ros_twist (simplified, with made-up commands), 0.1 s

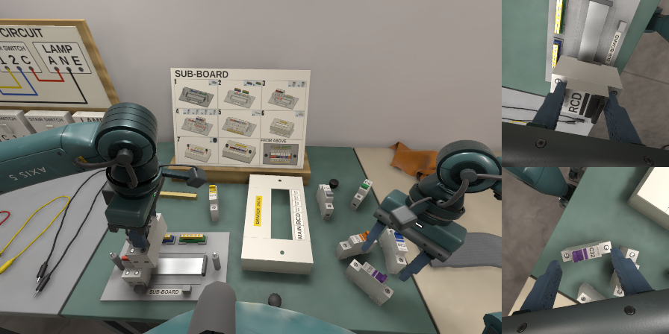R 272 -284 129, -15 23 -96, 83 55 0, 62. L 361 152 179, 3 22 -97, -99 12 0, 47. Base. Head -7 43. Camera 112 -10 540, 73 -9 -68, -13 -99 0

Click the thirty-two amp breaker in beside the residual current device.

right_twist: {linear: {x: 0.000, y: 0.000, z: 0.000}, angular: {x: 0.00, y: 0.00, z: 0.00}}
right_gripper: {position: 0.062}
left_twist: {linear: {x: -0.001, y: 0.005, z: -0.170}, angular: {x: 0.00, y: 0.00, z: 0.00}}
left_gripper: {position: 0.037}
cmd_vel: {linear: {x: -0.004, y: -0.002}, angular: {z: 0.00}}
head: {pan: 0.00, tilt: 0.00}
